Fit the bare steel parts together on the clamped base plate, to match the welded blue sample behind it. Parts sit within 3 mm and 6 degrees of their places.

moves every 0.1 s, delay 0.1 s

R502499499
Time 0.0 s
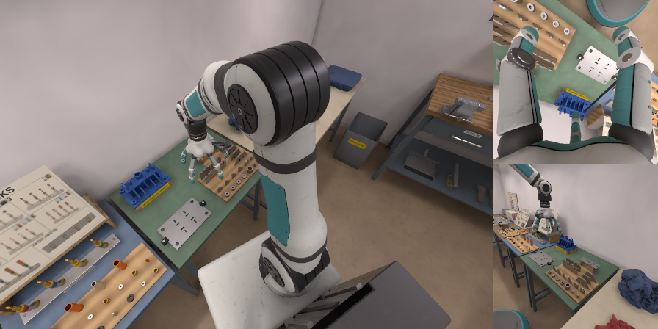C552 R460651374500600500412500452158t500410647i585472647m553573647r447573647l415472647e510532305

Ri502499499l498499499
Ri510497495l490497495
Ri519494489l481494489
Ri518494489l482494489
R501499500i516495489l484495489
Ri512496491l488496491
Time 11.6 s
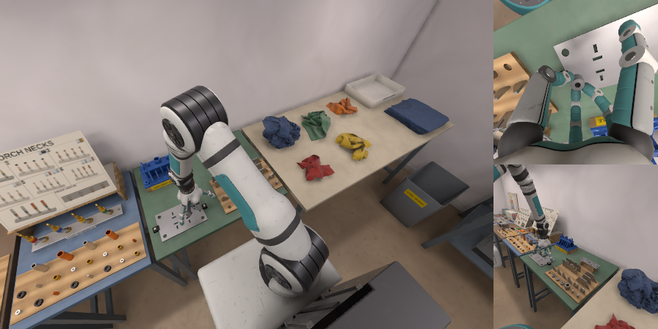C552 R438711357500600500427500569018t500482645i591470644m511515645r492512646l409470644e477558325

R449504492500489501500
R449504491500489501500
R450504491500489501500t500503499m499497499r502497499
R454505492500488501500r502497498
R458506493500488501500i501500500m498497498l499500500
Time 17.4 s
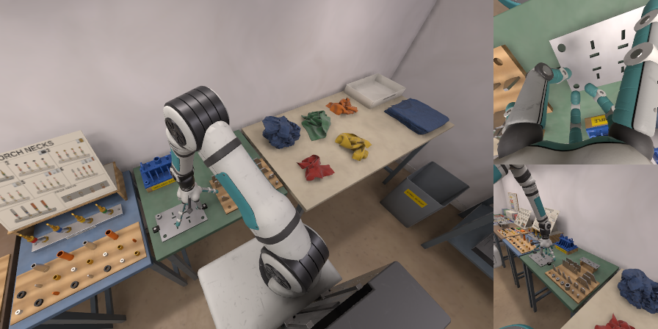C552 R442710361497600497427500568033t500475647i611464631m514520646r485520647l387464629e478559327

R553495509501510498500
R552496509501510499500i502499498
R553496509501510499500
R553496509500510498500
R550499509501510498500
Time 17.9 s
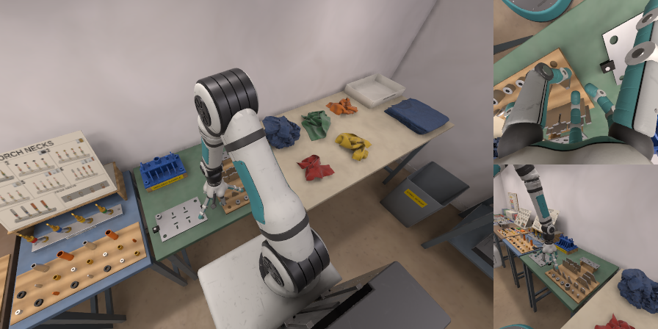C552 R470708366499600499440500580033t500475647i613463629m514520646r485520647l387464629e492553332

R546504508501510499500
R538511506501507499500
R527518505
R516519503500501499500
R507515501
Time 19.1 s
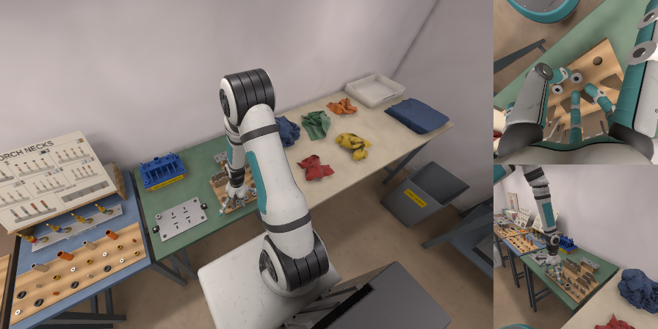C552 R490718370501600500451500587033t500475647i613463629m514520646r485520647l387464629e502558342

hold
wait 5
R501505499501500501500
R501511499
R501514499
R501512500
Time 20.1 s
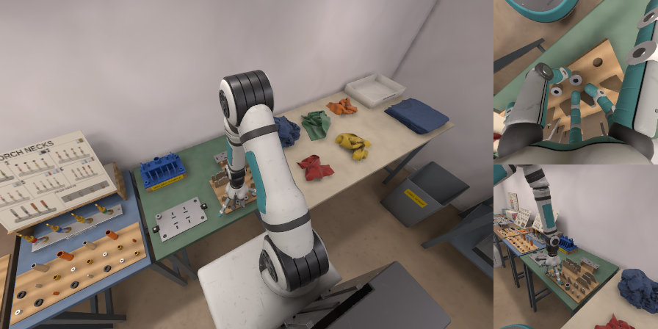C552 R490720370500600501451499587033t500475647i613463629m514520646r485520647l387464629e501559344

R501507500
hold
hold
Rt500502500m500499501r501499500
Rt500506500m498497501r503496500
Rm498496500
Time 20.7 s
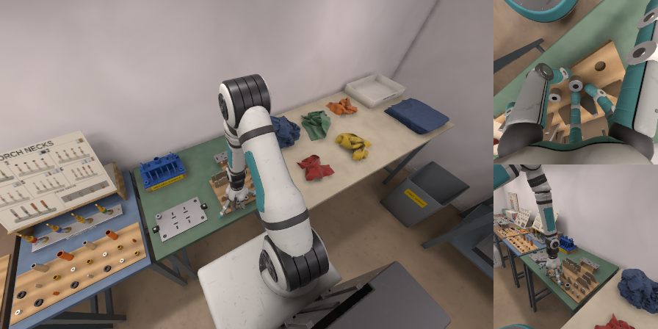C552 R490724370500600501451499587032t500476647i613463629m514520647r486519647l387464629e500562346

Rt500501499m497495500r503496500
R501500500m497495500r503496500
Rm497496500r503496500
Rm496496500r504496500
Rm496495500r504495500
Rt500502499i499500500m498498498r502498498l500500501
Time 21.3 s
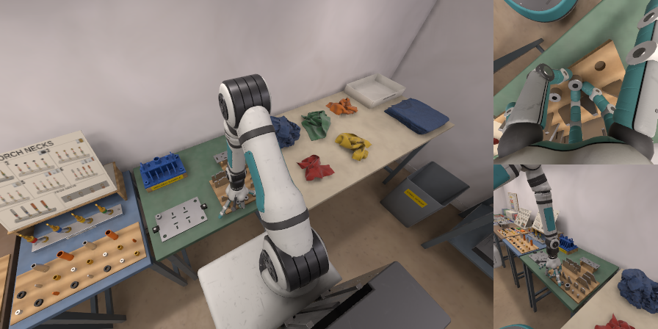C552 R490723370500600501451499587021t500477647i613463629m510513647r490513647l387464629e500562346

Rt500506498i498501502m497497497r503496497l502500502
Rt500509496i495502505m495495495r505494495l506501505
Ri494502505m495494496l506502505
R501498498t500506497i493502506l506502505
R501493499i494502505l506502505
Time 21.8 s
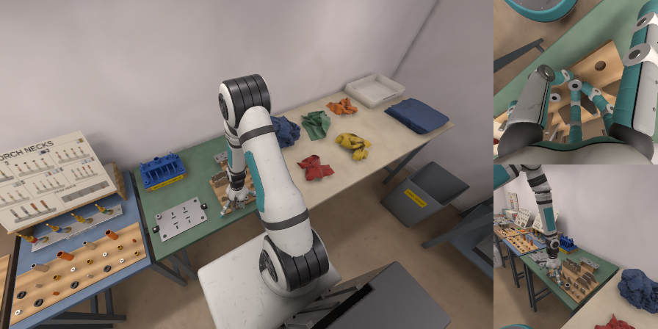C552 R490724370500600501451499587018t500480646i608465634m509513647r491512647l392465633e500562346

R500485498i494502504l506502505
R494475495i496501503l506502504
R484470491500499500500l506502504
R470478485500494500500i497501502l506502504
R459490480500490500500i499501500l507502504
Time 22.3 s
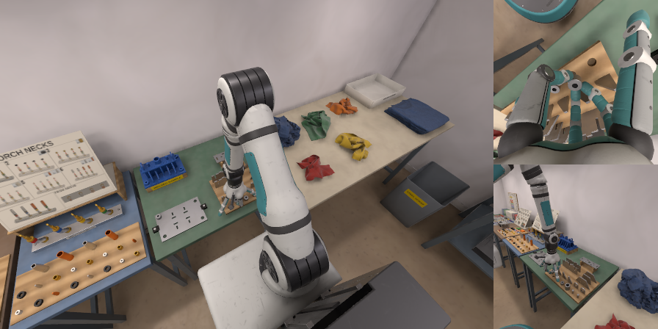C552 R486714368500600501450499587018t500480646i600467640m509512646r491512647l400468639e500555339

R454498477499489500500
R452501476500489500500i498501501r505495496l504502502
R452502475500489501500i494502503l504501502
R452502474499490501500
R453502475499490501500
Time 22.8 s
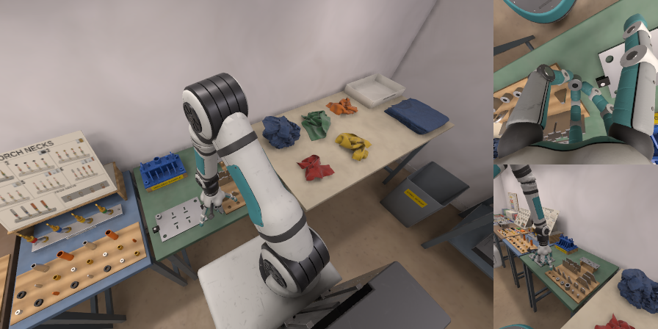C552 R462713356500600501434500575017t500480646i596469642m509512646r491512646l408470644e485554329

R453502475500489501500i495501502l502501501
R452502475500490501500
R452502476500490501500
R452502476500490501500
R453502476499489500500
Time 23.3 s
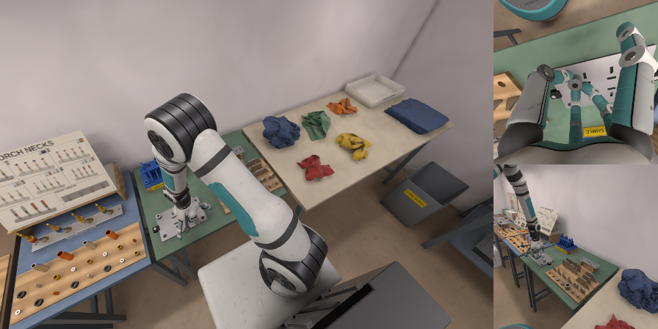C552 R436714342500600501421500562017t500479646i589471645m509512646r492512646l411471645e471559319

R455502476499488500500
R458503478500489501500
R465505481500492501500
R473507486500496501500
R485508492
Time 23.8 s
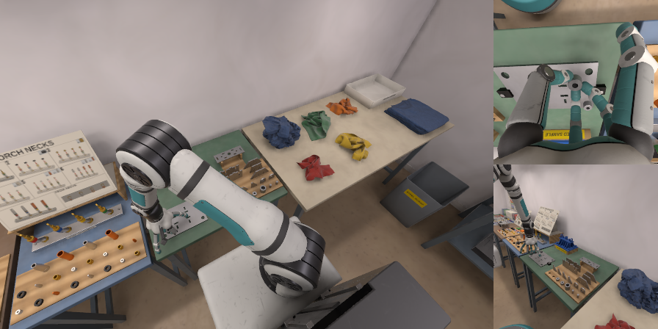C552 R412717331500600501411500546017t500479646i589471645m509512646r492512646l411471645e460566310

R494508497t500507496
R499505499
hold
hold
hold
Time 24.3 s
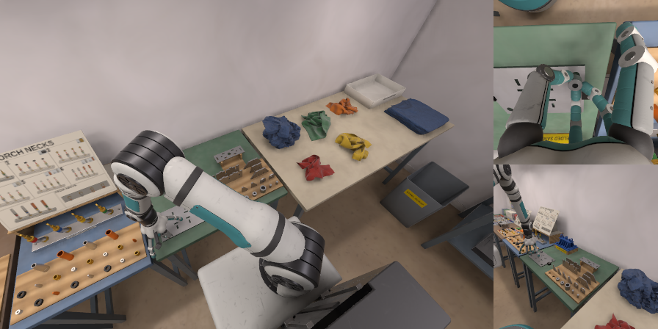C552 R407720328500600501411499545017t500480645i589471645m509512646r492512646l411471645e457570309

hold
R502499500500499500500
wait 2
R501498499
hold
Rr504496497
R501500500
